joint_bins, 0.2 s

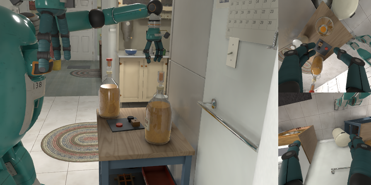R joints -27 113 65 115 -59 103 130, 297 -367 1154, 0 -1 -100, 0 100 -1, 126, tips 0 -75 146, 12 74 147, -12 74 147. L joints 95 57 -65 64 -89 100 -106, 585 300 1055, 2 1 -100, -69 -73 -2, 47, tips 0 33 146, 12 -32 147, -12 -32 147. Torso joints 477. Base. Camera 440 -906 1238, 7 96 -28, 100 -6 3

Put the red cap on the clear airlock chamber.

128 128 128 128 128 128 128 255 128 128 128 128 128 128 128 128 128 112 156 130 170 135 119 139 97 128 128 128 128 128 128 128 128 128 128 128 128 128
